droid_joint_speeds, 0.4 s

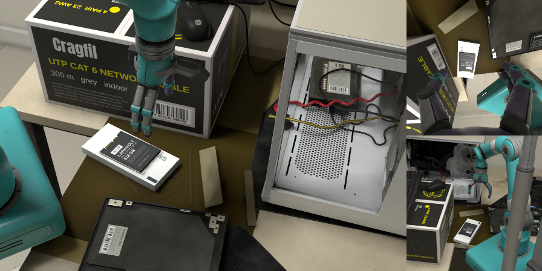R joints 10 10 113 -17 68 110, 373 -52 207, -2 3 -100, -77 -64 0, 91, tips 0 -53 122, 10 52 123, -10 52 123. Torso joints 451. Camera 108 -675 846, 34 60 -72, 88 -48 2

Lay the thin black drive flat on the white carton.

[0.00, 0.01, -0.01, -0.02, 0.02, -0.01, 0.15, 0.000, 0.000, 0.000, 0.000, 0.000, 0.000, 0.000, 0.000, 0.000, 0.000]
